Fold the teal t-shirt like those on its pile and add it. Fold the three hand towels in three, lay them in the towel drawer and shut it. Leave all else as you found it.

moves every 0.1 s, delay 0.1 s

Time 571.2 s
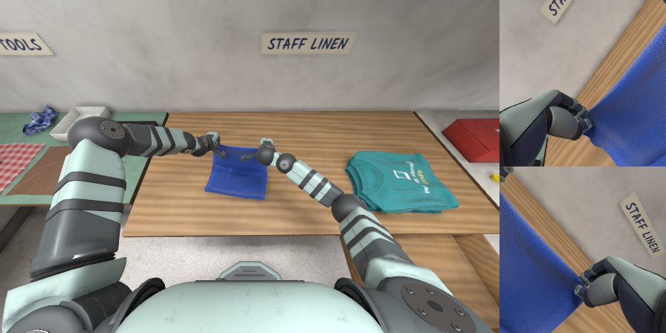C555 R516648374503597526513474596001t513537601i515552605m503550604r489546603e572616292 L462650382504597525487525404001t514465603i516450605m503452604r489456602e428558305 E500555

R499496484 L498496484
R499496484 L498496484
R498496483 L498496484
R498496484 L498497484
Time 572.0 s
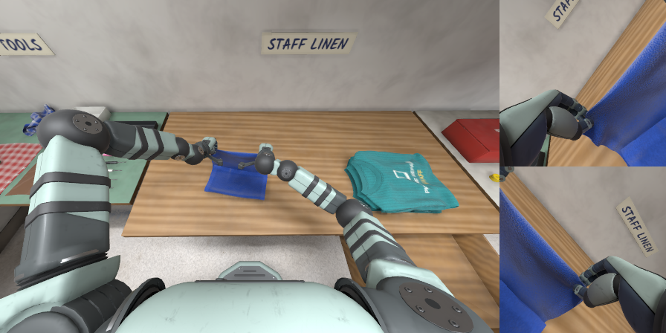C555 R515647365504597526513474596001t513537601i515552605m503550604r489546603e575618289 L461648373504597526487526404001t514465603i516450605m503452604r489456602e424553303 E500555

R501499499
hold
R501499499
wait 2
R499502493502500500500 L499502493502500500500
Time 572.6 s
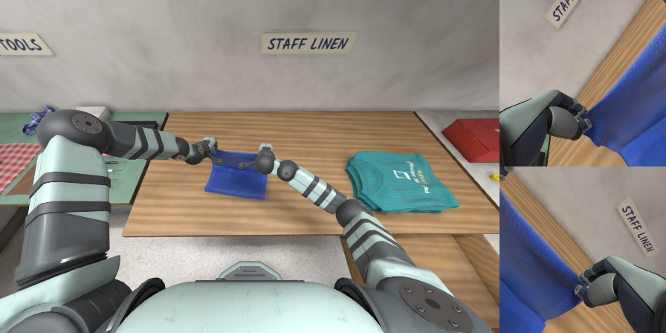C555 R515647365504597526513474596001t513537601i515552605m503550604r489546603e575618289 L461648373504597526487526404001t514465603i516450605m503452604r489456602e424553303 E500555

R498504485504501500500 L498505487503500500500
R498506481504501500500 L498506484504501499500
R498506482504501499500 L497505484504501499500
R498506482504501499500 L497505484504500500500
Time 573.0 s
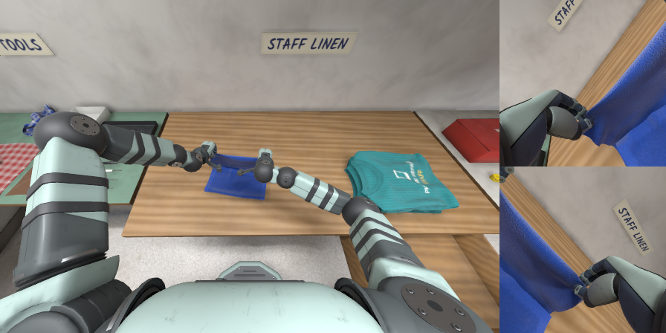C555 R514649359504595530514470594001t513537601i515552605m503550605r489546603e578615290 L461650368505595530486530406001t514465603i516450605m503452604r489456602e422554302 E500555

R498507482503501500500 L498506485504501500500r500501500
R499510484502501500500 L498509485
R499512486502500500500 L498511486502500500500
R499512487 L498512486
